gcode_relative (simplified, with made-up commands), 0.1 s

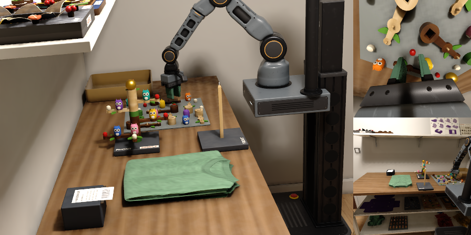R 500 -73 886, 0 0 -100, 76 65 0, 30. Base. Camera 525 2159 1594, -1 -94 -34, -100 4 -8

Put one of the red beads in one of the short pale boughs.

G91 G1 X0.6 Y0.4 Z-15.0
